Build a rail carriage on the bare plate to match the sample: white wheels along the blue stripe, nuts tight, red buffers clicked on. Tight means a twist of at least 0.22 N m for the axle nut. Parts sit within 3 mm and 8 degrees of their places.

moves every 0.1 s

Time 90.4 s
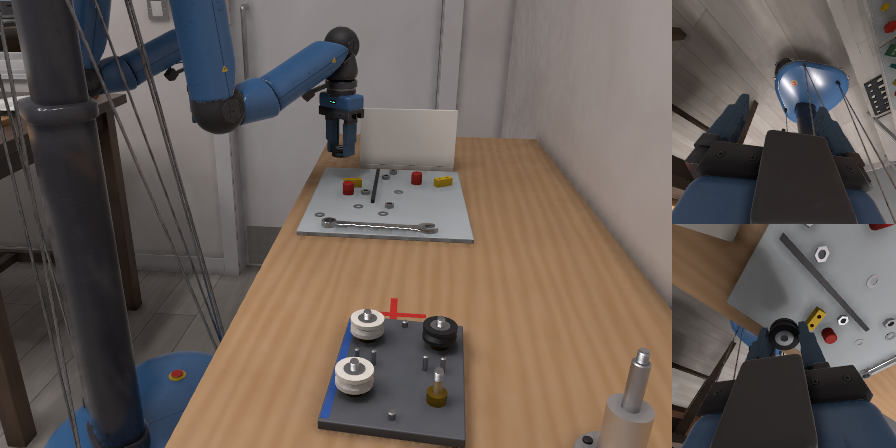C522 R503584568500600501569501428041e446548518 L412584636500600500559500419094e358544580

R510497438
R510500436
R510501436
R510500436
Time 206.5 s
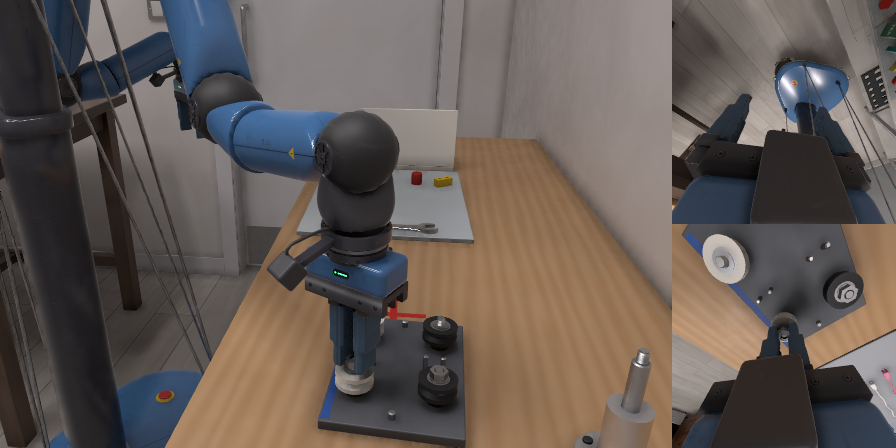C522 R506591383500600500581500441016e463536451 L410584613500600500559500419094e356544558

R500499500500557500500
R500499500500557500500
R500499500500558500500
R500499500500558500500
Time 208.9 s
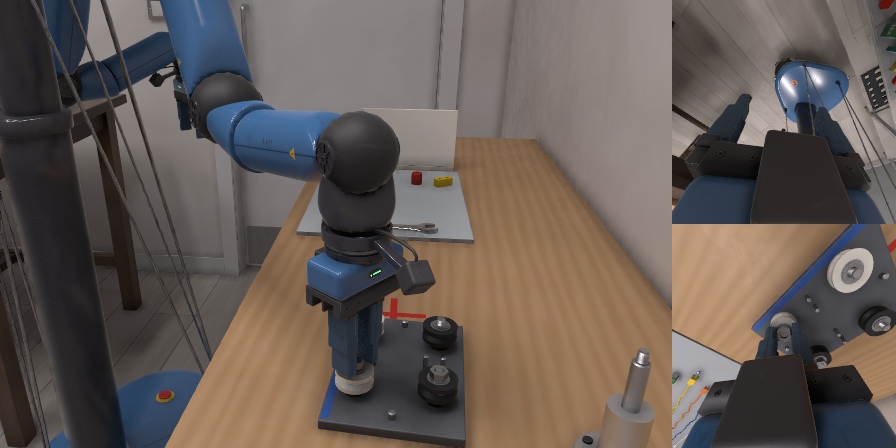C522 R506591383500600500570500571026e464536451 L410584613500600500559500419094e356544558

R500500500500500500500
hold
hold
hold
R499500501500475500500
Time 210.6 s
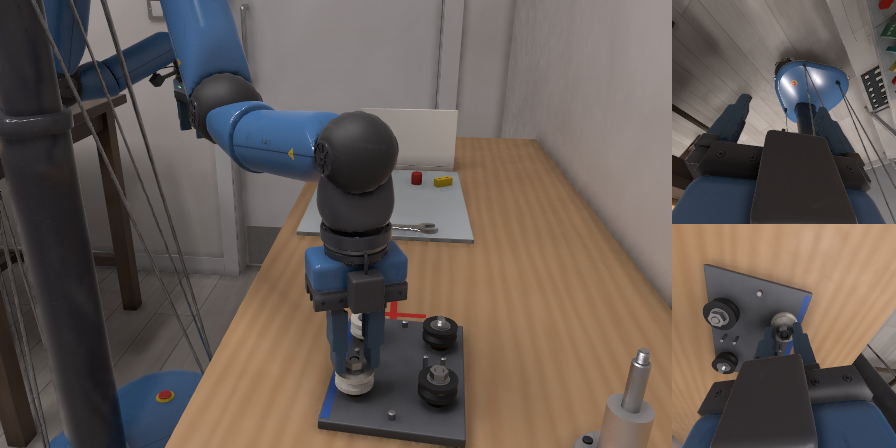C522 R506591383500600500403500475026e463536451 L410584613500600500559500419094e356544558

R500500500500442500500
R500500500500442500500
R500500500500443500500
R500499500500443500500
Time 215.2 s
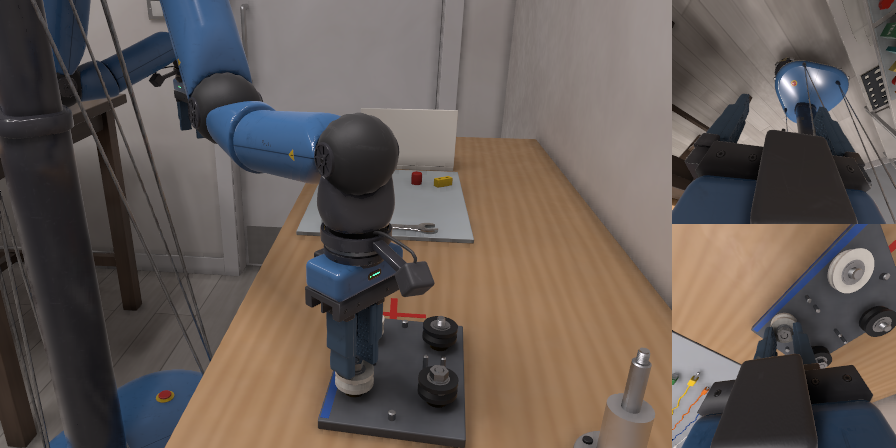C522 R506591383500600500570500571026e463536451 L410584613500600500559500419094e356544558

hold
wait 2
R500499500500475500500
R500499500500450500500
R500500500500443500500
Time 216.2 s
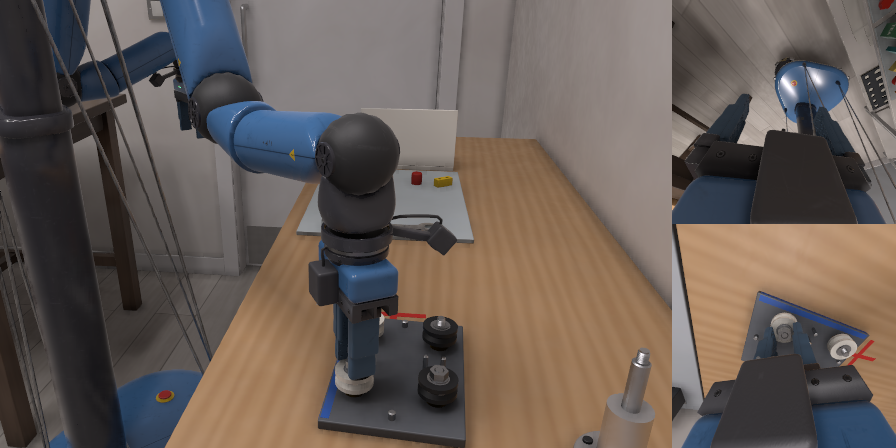C522 R506591383500600500463500593026e463536451 L410584613500600500559500419094e356544558

R500500501500443500500
R500499500500443500500
R500499500500442500500
R500500500500442500500
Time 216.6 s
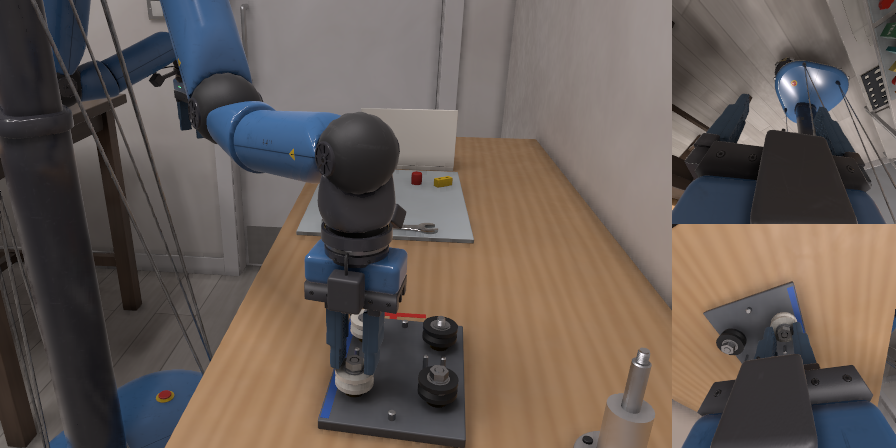C522 R506591383500600500402500519026e463536451 L410584613500600500559500419094e356544558

R500500500500443500500
R500500500500443500500
R500499500500443500500
R500499500500442500500
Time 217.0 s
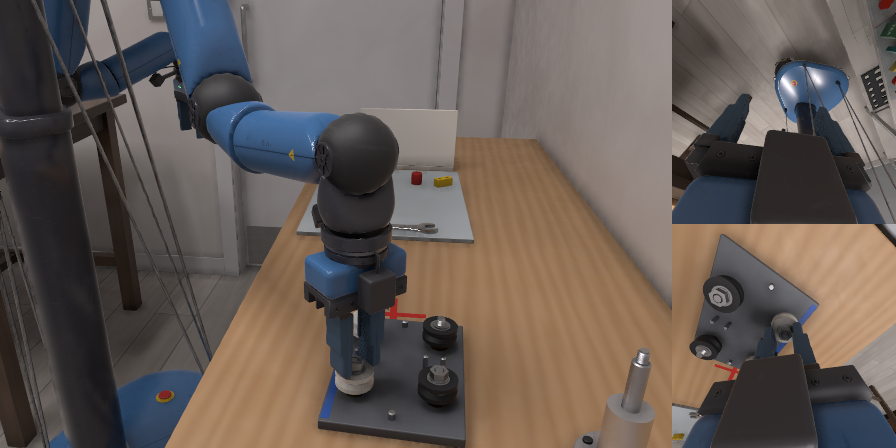C522 R506591383500600500417500445026e463536451 L410584613500600500559500419094e356544558

R500500500500442500500
R500500500500443500500
R500500500500443500500
R499500500500443500500
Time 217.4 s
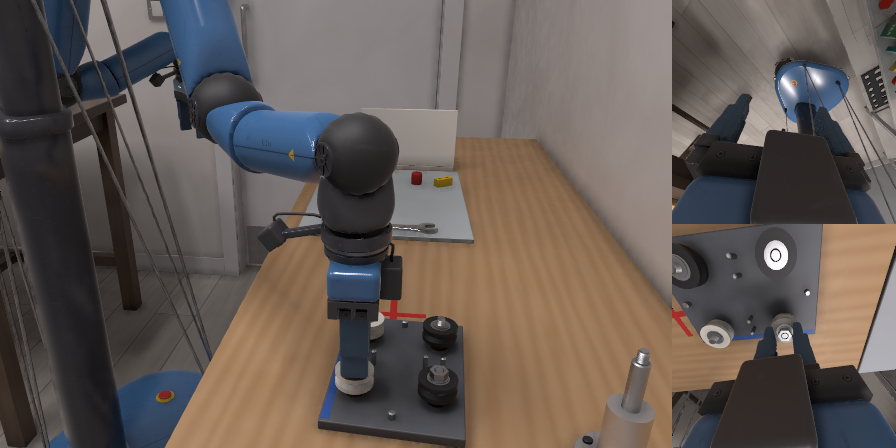C522 R506591383500600500491500400026e463536451 L410584613500600500559500419094e356544558

R499500500499442500500
R500499500499442500500
R500499500500444500500
R500500500500449500500
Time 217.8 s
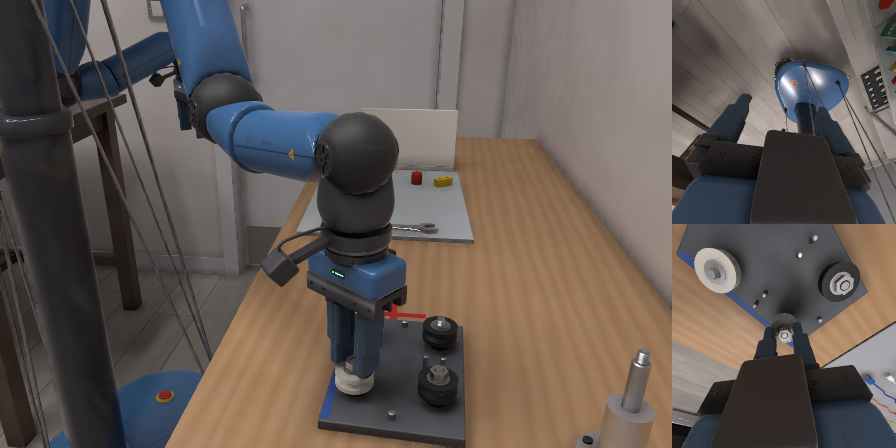C522 R506591383500600500579500438026e463536451 L410584613500600500559500419094e356544558

R500500500500457500474
R500500500500475500500
R500500500500492500500
hold
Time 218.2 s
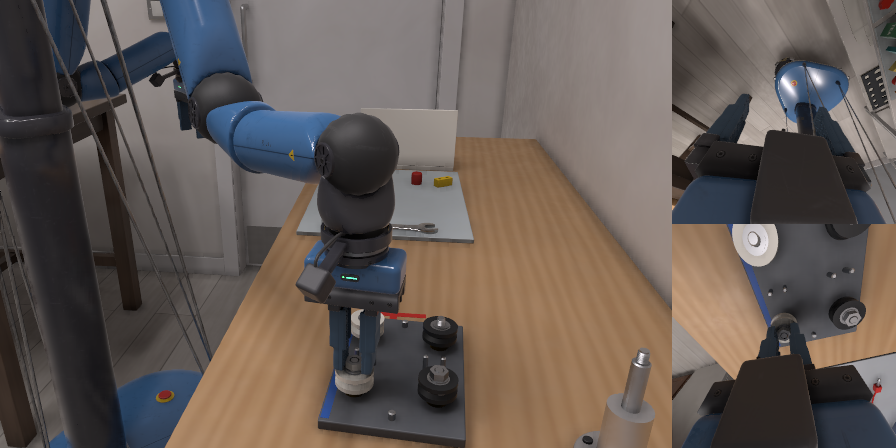C522 R506591383500600500597500475017e463536451 L410584613500600500559500419094e356544558

hold
hold
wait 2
R500500500500524500500
R500500500500547500500
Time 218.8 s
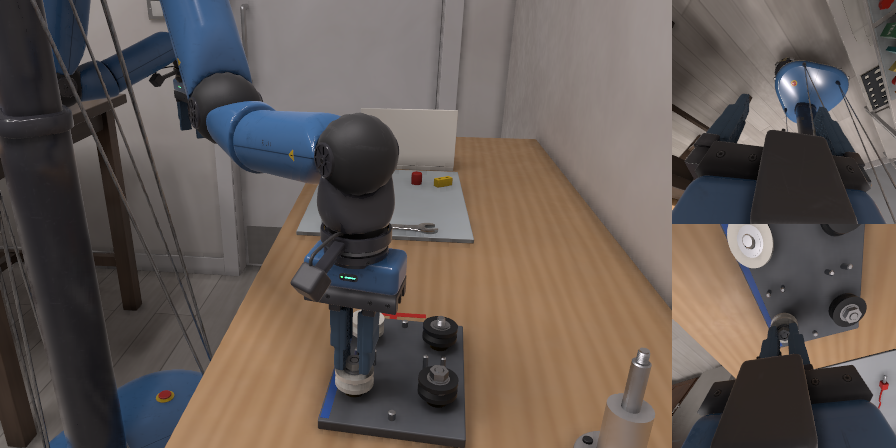C522 R506591383500600500592500460016e463536451 L410584613500600500559500419094e356544558

R500500500500554500500
R500500500500555500500
R500500500500555500500
R500500500500555500500
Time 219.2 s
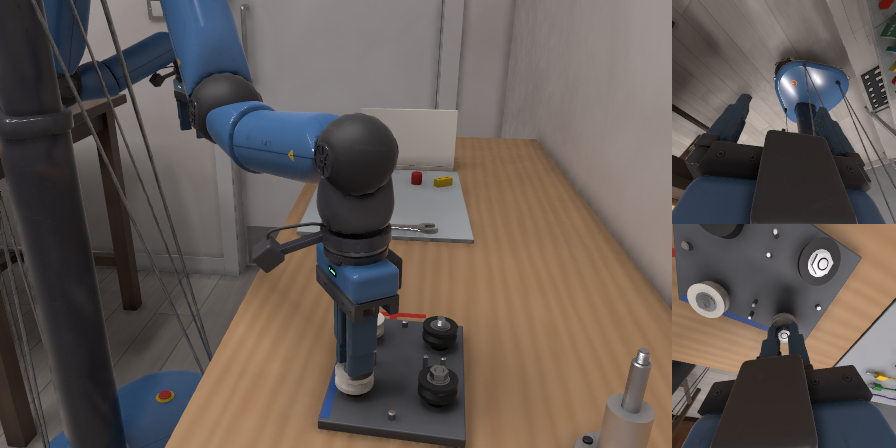C522 R506591383500600500531500405016e463536451 L410584613500600500559500419094e356544558

R500500500500555500500
R500500500500556500500
R500500500500555500500
R500500500501555500500
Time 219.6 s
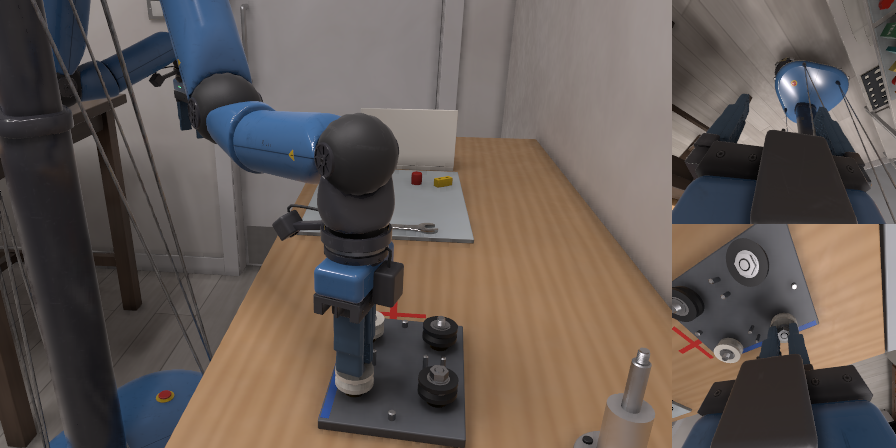C522 R506591383500600500449500414016e463536451 L410584613500600500559500419094e356544558

R500500500501555500500
R500500500500555500500
R500500501500555500500
R500500501500555500500
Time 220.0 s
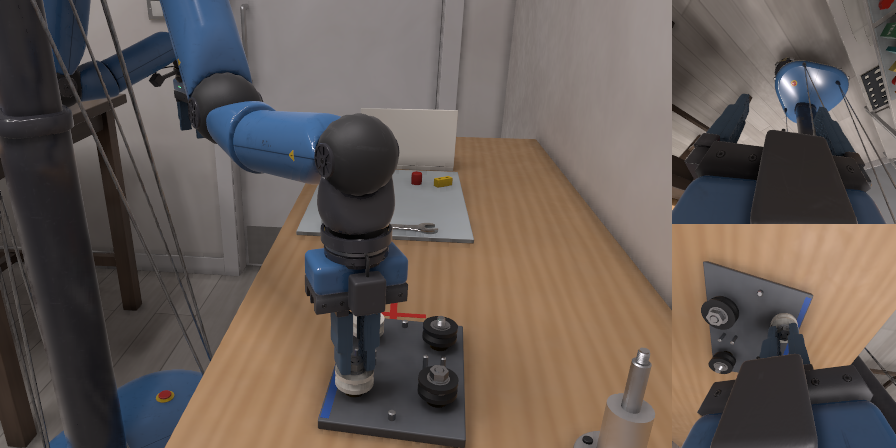C522 R506591383500600500402500482016e463536451 L410584613500600500559500419094e356544558

R500500500500555500500
R500500500500555500500
R500500500500555500500
R500500500500555500500
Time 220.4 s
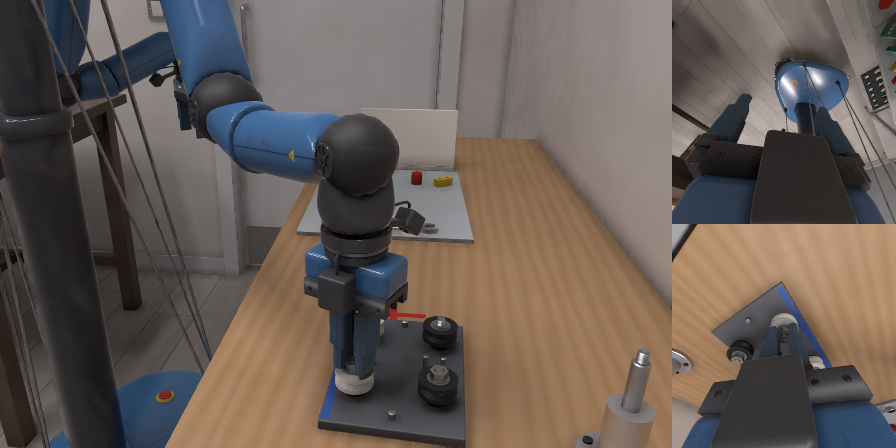C522 R506591383500600500422500562016e463536451 L410584613500600500559500419094e356544558

R500500500500555500500
R501500500500554500500
R501500500500549500500
R501500500500542500500
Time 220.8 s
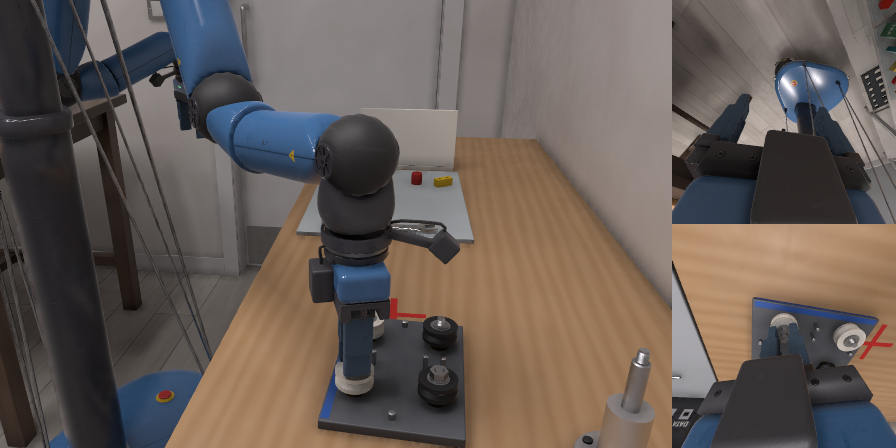C522 R506591383500600500491500600016e463536451 L410584613500600500559500419094e356544558

R500500500500535500500
R500500500500528500500
R500500500500522500500
R500500500500517500500
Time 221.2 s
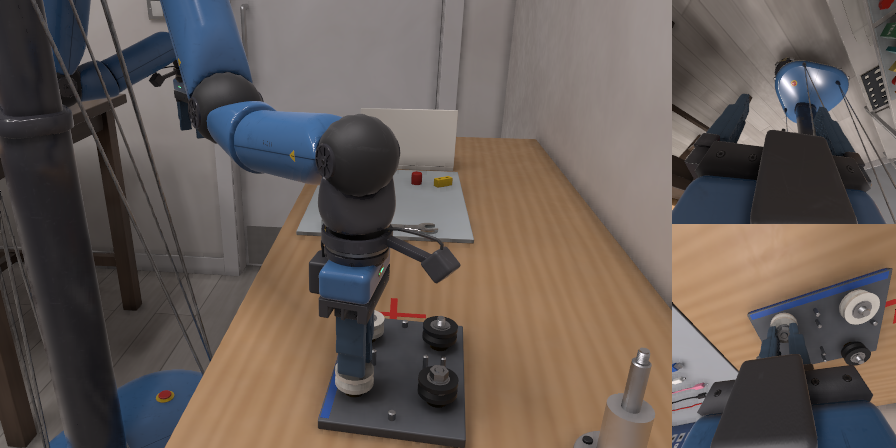C522 R506591383500600500530500595017e464536451 L410584613500600500559500419094e356544558

R500500501500512500500
R500500501500509500500
hold
hold
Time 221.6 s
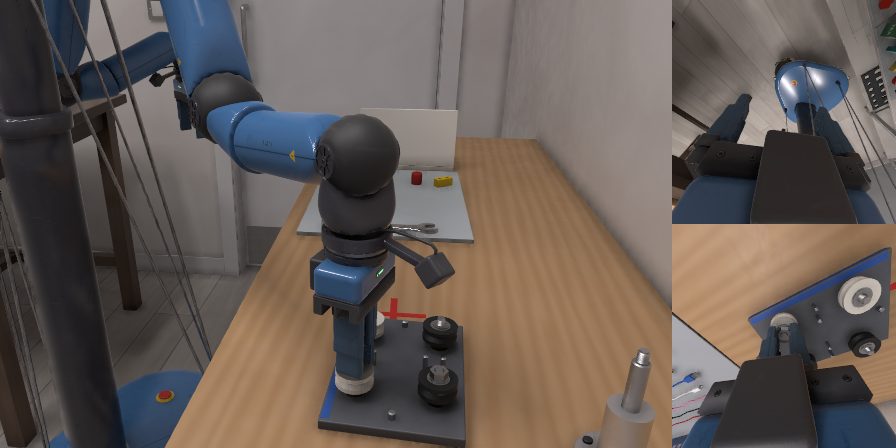C522 R506591383500600500545500589018e463536451 L410584613500600500559500419094e356544558

R500500501500501500510
hold
hold
hold
R500499500500501500500
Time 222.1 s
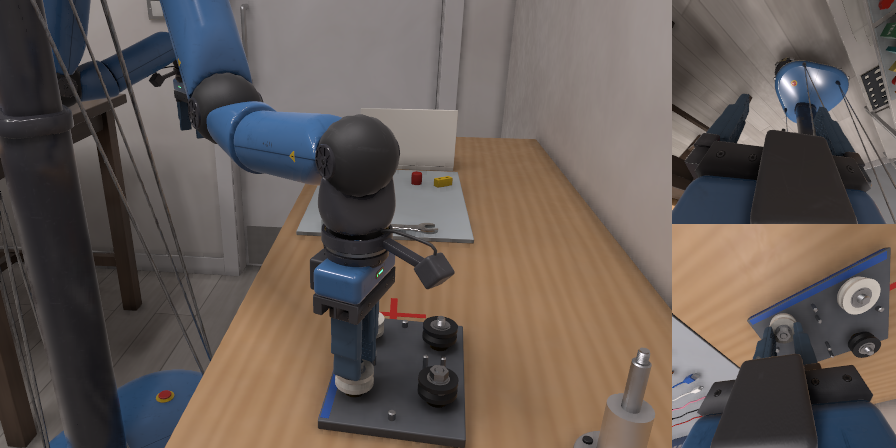C522 R506592383500600500545500589028e463536451 L410584613500600500559500419094e356544558

hold
hold
hold
R500494500500492500500
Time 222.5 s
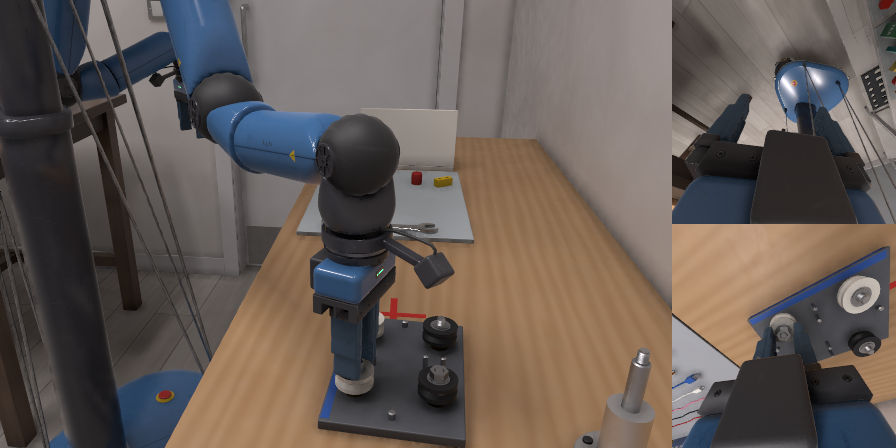C522 R506591383500600500546500589028e463536451 L410584613500600500559500419094e356544558

R500488503500484500500
R502486516500480500500
R504488533500477500500
R506492549500475500500
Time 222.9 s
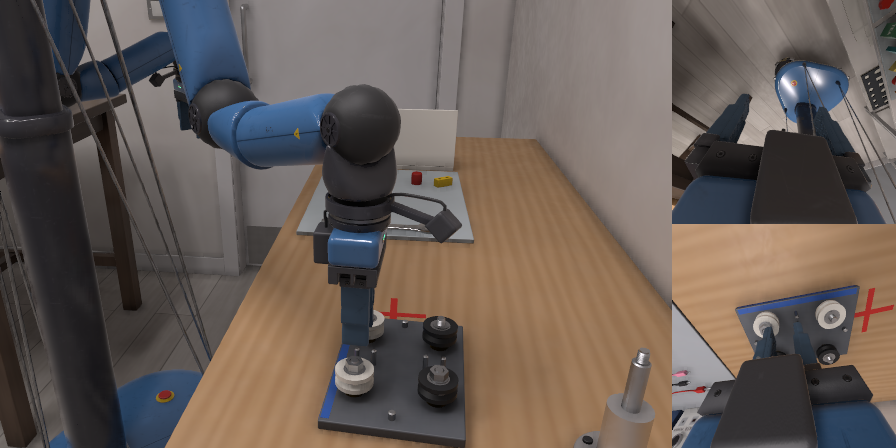C522 R508585393500600500513500599028e462539456 L410584613500600500559500419094e356544558

R508497561500473500500
R509499566500470500500
R508500567501468500500
R508501567501467500500
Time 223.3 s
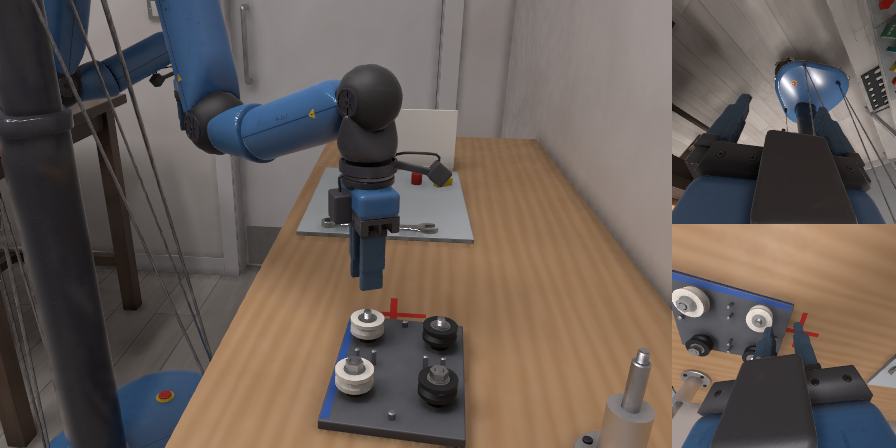C522 R511585419500600499472501596028e455546474 L410584614500600500559500419094e356544558

R509501567501466500500
R509500567501465500500
R509500567501464500500
R509500567501463500500
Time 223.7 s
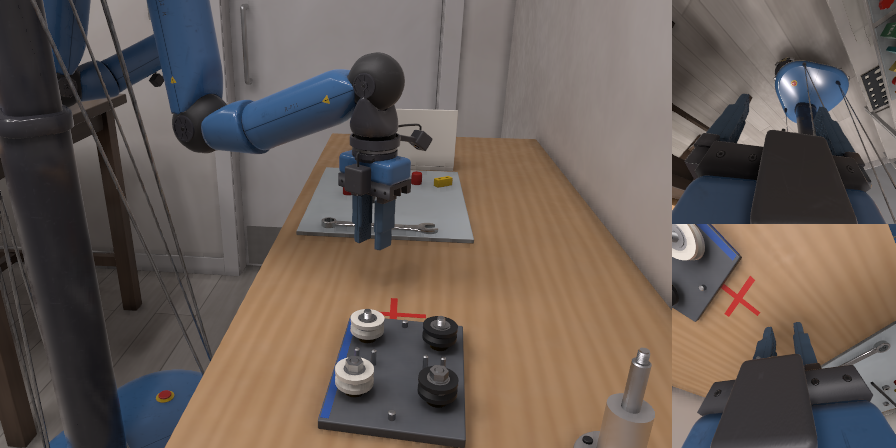C522 R515585452500600499422501563028e447548486 L410584613500600500559500419094e356544558

R509500568501462500500
R509500568501462500500
R508501567501462500500
R509501567501462500500
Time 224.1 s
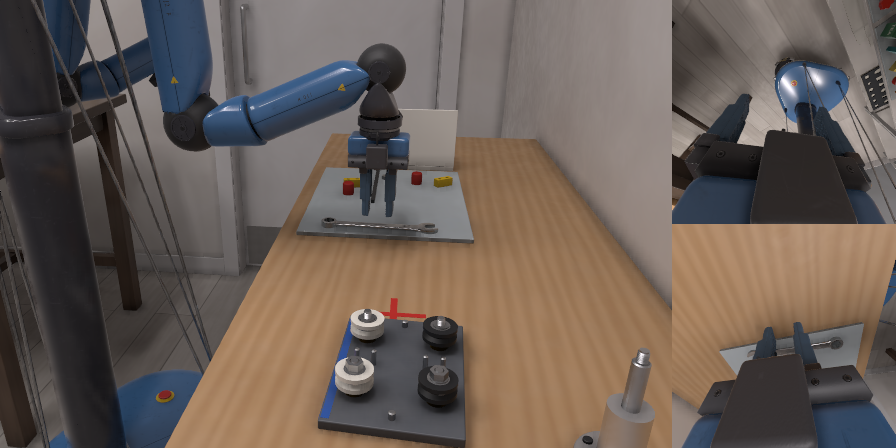C522 R518585482500600499400500509028e442549490 L410584613500600500559500419094e356544558

R509500567501462500500
R509500567501462500500
R509500568501463500500
R509500568501464500500
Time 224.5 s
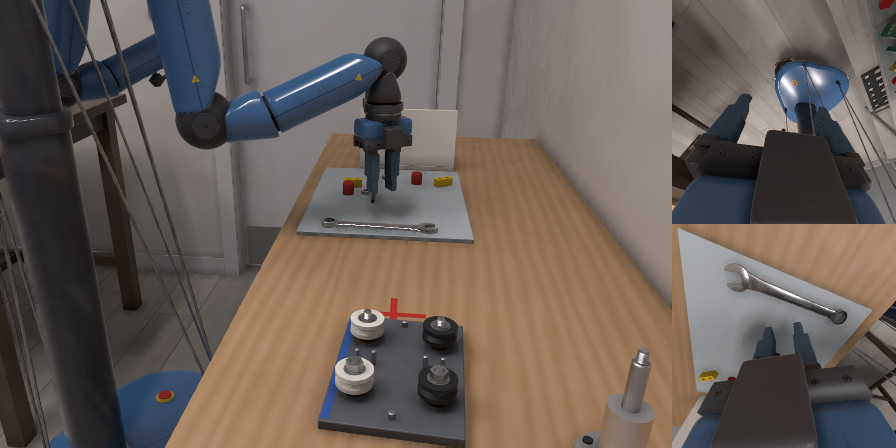C522 R522585512500600499412500453028e446548492 L410584613500600500559500419094e356544558

R509500567501465500500
R509500568501467500500
R510500568501468500500
R510500568501470500500
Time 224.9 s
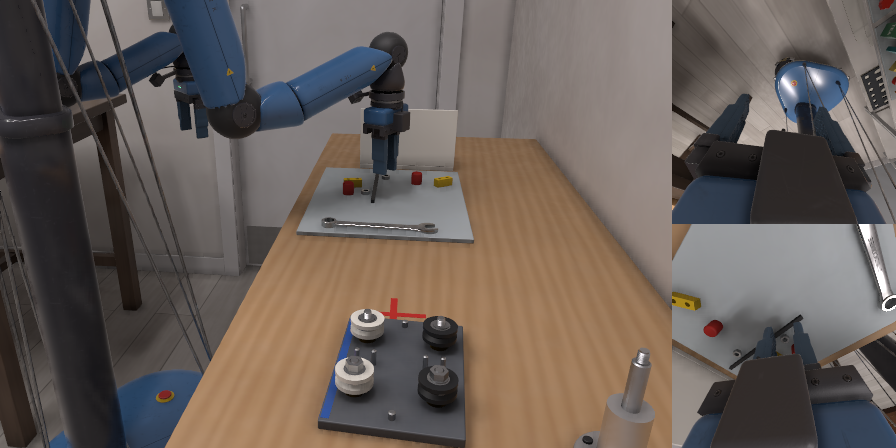C522 R525585538500600499441500419028e457546501 L410584613500600500559500419094e356544558

R509500567501472500500
R508502564501474500500
R508506558501476500500
R506511542501478500500
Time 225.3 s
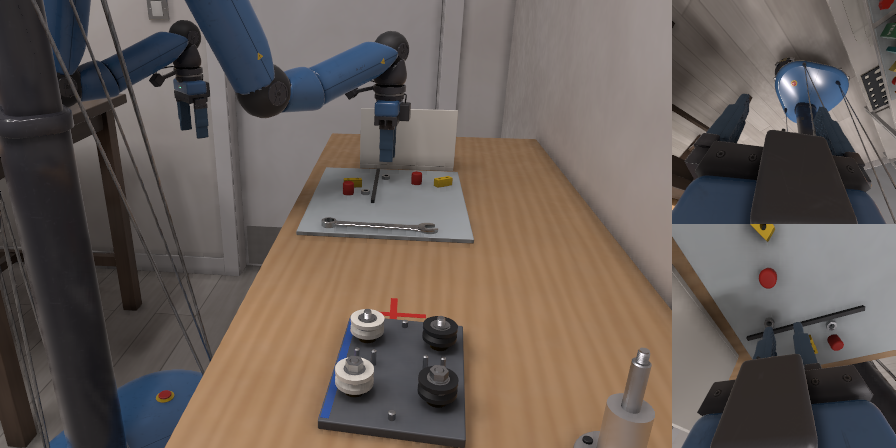C522 R529587566500600499478499402028e468540515 L410584614500600500559500419094e356544558

R503514526501482500500
R502512513501490500500
R501507505
R501503502
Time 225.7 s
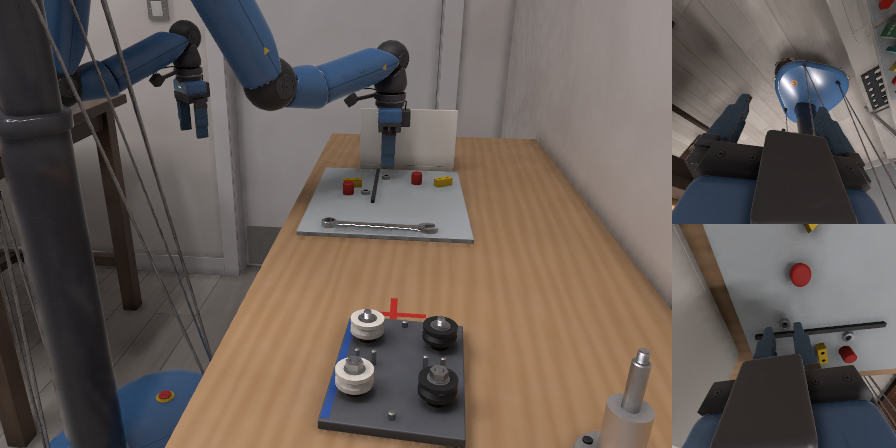C522 R529592573500600500495500400028e470538519 L410584613500600500559500419094e356544558

hold
R500500500
hold
hold
hold
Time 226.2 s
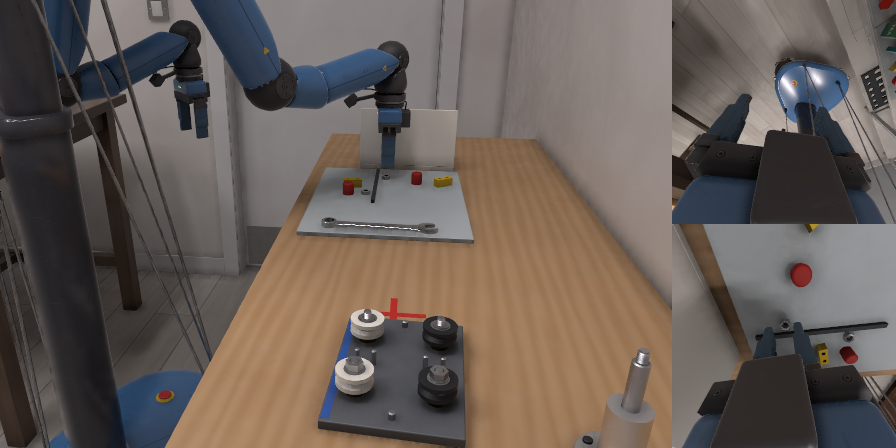C522 R530592573500600500495500400028e470538519 L410584614500600500559500419094e356544558

R501507499500498500500
R501515499
R501518499500499500500
R501516500
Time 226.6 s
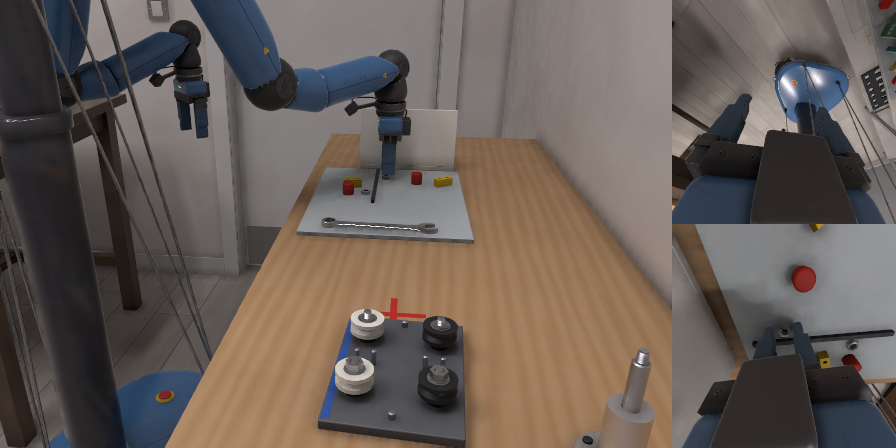C522 R530597573500600500497500400028e471538519 L410584613500600500559500419094e356544558

R500509500
hold
hold
R500500500500500500472
R500500500
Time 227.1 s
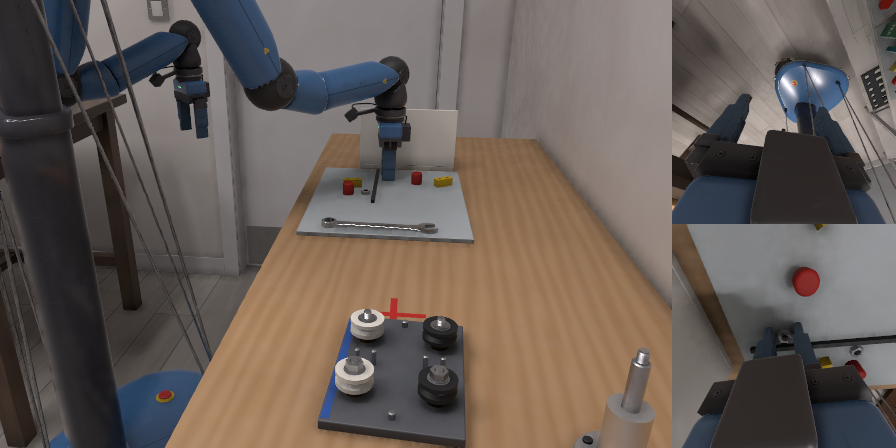C522 R530600573500600500497500400028e471538519 L410584613500600500559500419094e356544558

hold
hold
hold
hold
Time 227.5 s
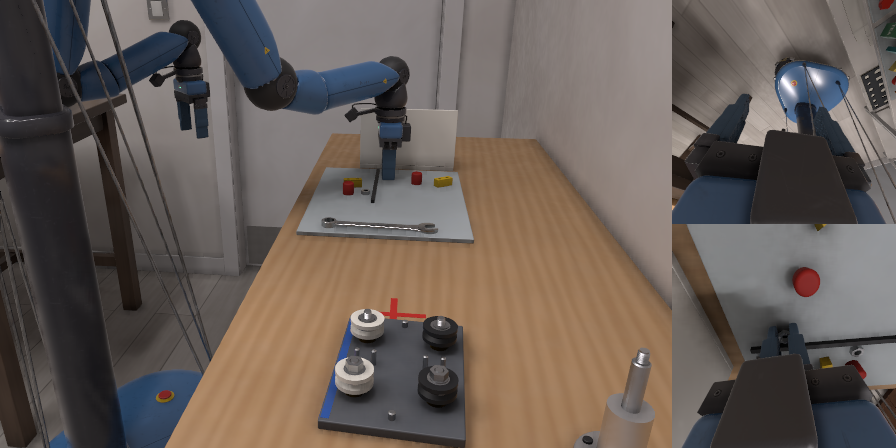C522 R530600573500600500497500400016e471538519 L410584613500600500559500419094e356544558

hold
hold
R500486500500496500500
R500471498500491500500
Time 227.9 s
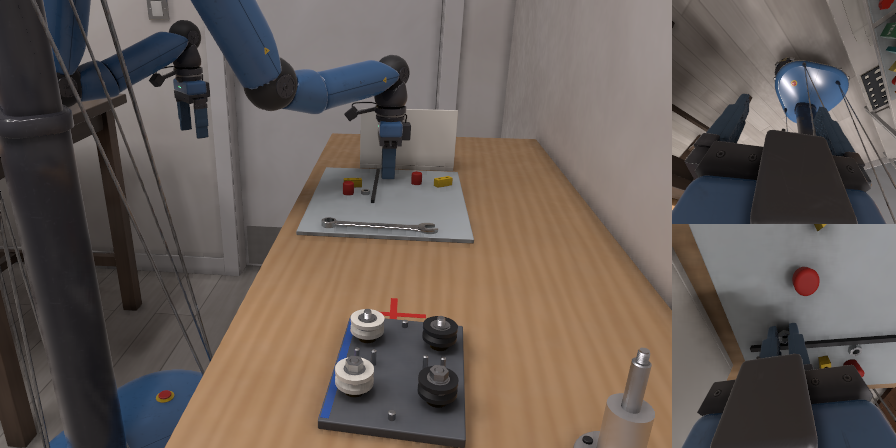C522 R530599573500600500498500400016e470538519 L410584613500600500559500419094e356544558

R500468489500489500500
R500472477500488500500
R500481459500486500500
R500491443499485500500
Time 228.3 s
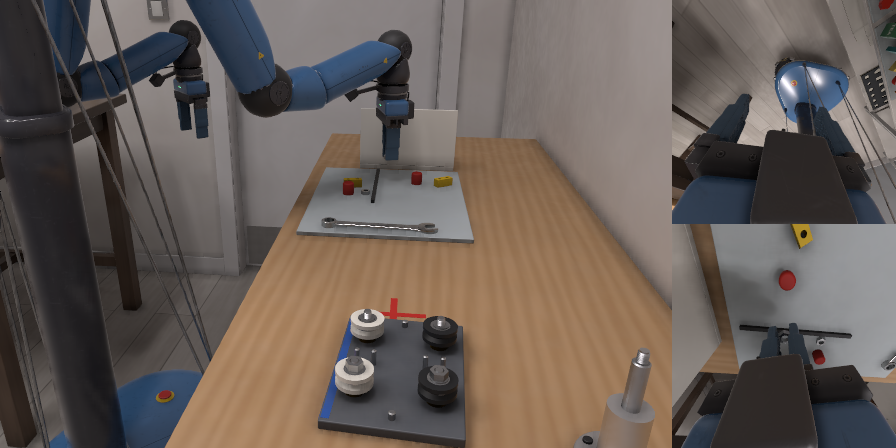C522 R530585563501600501519501402016e468541513 L410584614500600500559500419094e356544558

R500497435499484500500
R500500434499483500500
R500501434499482500500
R500501434499481500500
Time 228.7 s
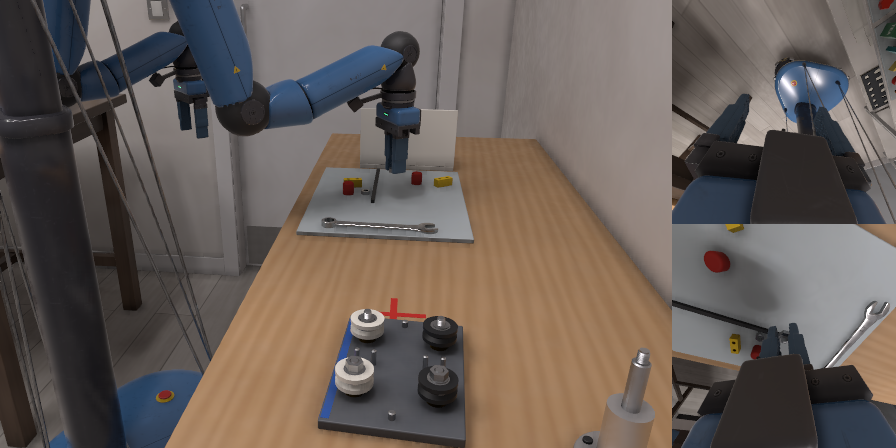C522 R531585537501600501541501409016e460546500 L410584613500600500559500419094e356544558

R501501435499481500500
R501500434499480500500
R500500434499480500500
R500501434499480500500
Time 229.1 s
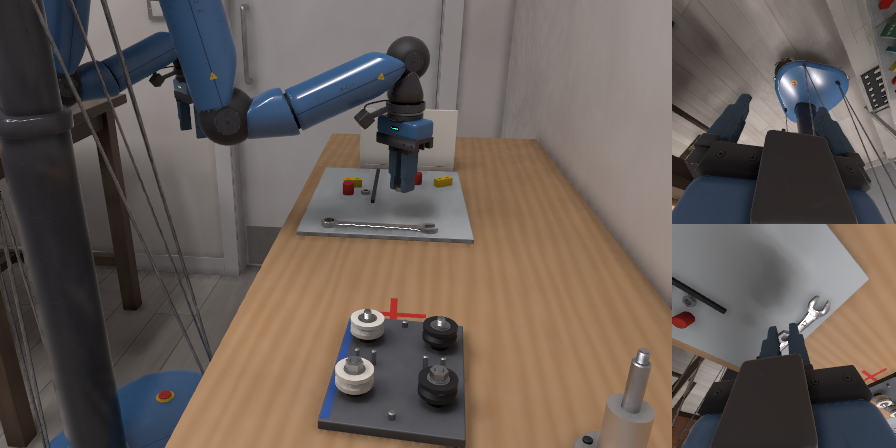C522 R531585505500600501569501427016e455547493 L410584614500600500559500419094e356544558

R501501434498479500500
R501500434498479500500
R500500434499479500500
R501501434499479500500
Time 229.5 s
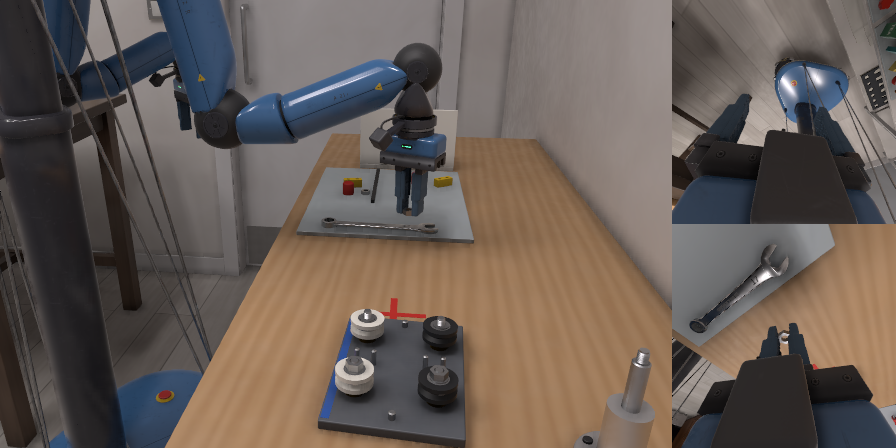C522 R532585476500600501588500453016e455547488 L410584613500600500559500419094e356544558

R501501434499480500500
R501500434499480500500
R500500434499481500500
R500500434499481500500
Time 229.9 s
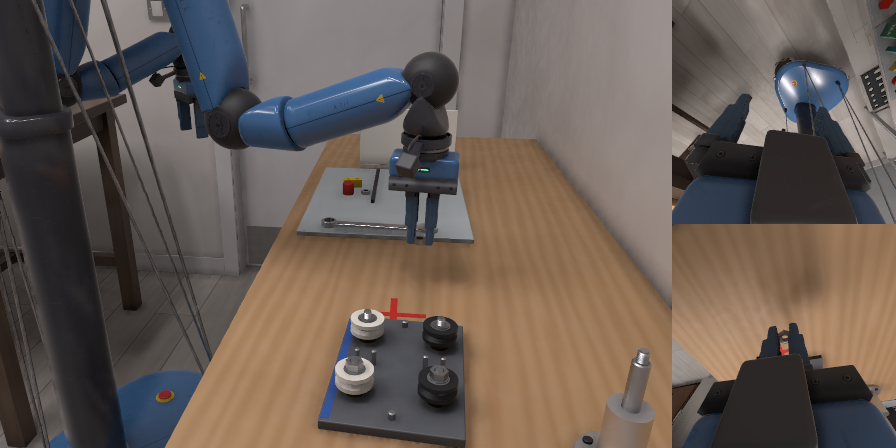C522 R532585447500600501598500482016e462545479 L410584613500600500559500419094e356544558

R501500435499482500500
R501500438499483500500
R500500445499483500500
R500500454499484499500
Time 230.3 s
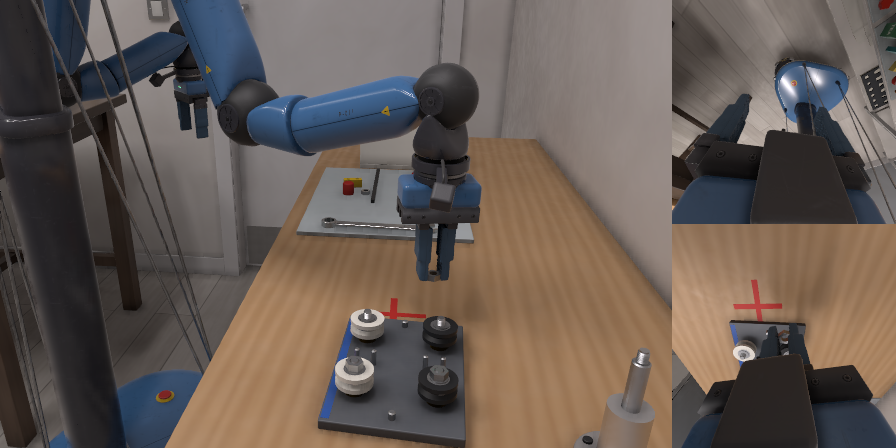C522 R533585423500600501600500506016e470540467 L410584613500600500559500419094e356544558

R500501465499486499500
R500502473499487500500
R500503481499488500500
R500503488500490500500
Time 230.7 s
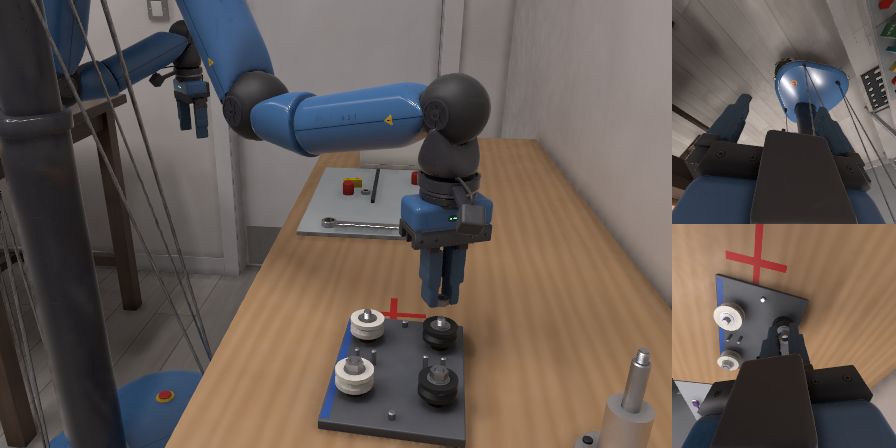C522 R533586408500600500596500529016e473536460 L410584613500600500559500419094e356544558

R500503494500495500500
R500503497
hold
hold
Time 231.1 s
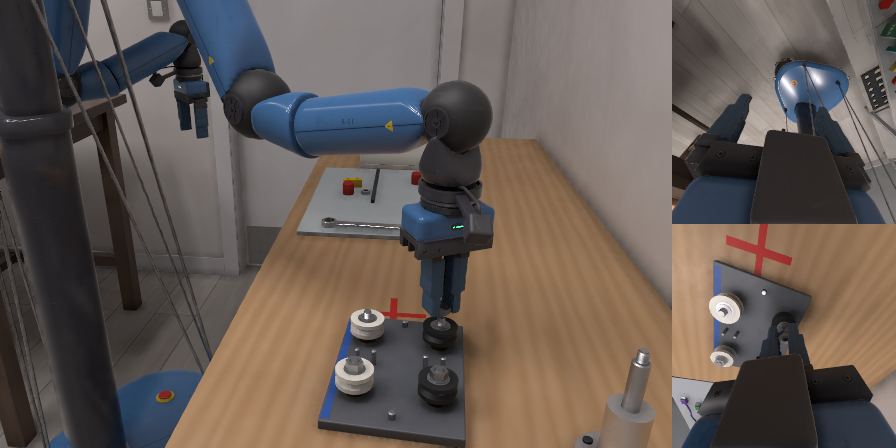C522 R533587406500600500594500534016e473536459 L410584613500600500559500419094e356544558

hold
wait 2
R500502500
R500503500
R500503500
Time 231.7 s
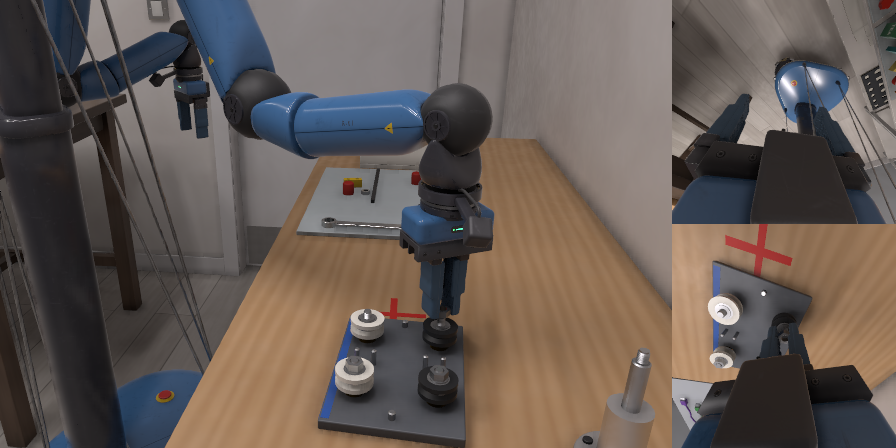C522 R533588406500600500594500534016e473536459 L410584613500600500559500419094e356544558

R500503500
R500503500
R500503500
hold
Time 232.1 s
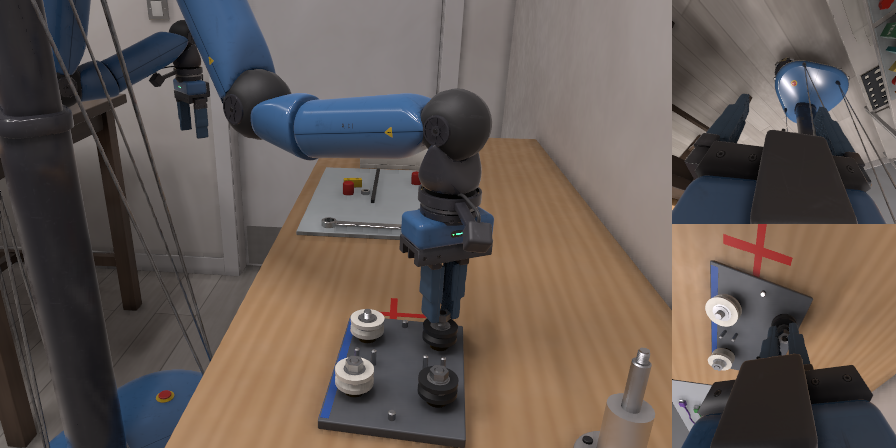C522 R533590406500600500594500534016e473536459 L410584613500600500559500419094e356544558

R500501500
R500501500
hold
hold
R501500500500524500500
